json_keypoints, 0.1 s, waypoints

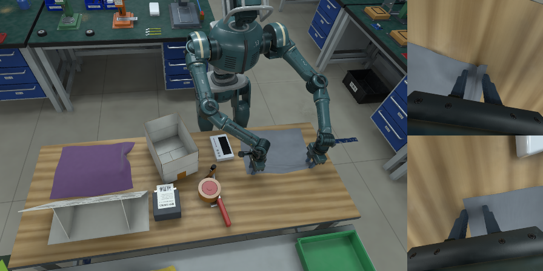R 548 -45 14, -1 -2 -100, -99 12 1, 31. L 594 273 14, 1 0 -100, 99 -13 1, 30. Base. Camera 1110 -546 1167, -58 22 -79, 29 96 5
{"right": {"points": [548.7, -42.8, 133.8, 573.0, -47.7, 13.6, 522.1, -41.6, 14.0]}, "left": {"points": [593.2, 273.3, 133.8, 619.0, 269.9, 13.9, 568.9, 276.3, 13.6]}, "base": [0.0, 0.0, 0.000]}

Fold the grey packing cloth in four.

{"right": {"points": [549.7, -43.0, 131.0, 568.1, -47.5, 10.7, 527.1, -42.7, 11.3]}, "left": {"points": [593.3, 273.9, 130.8, 614.8, 271.1, 10.8, 572.6, 276.7, 10.7]}, "base": [0.1, 0.5, 0.000]}
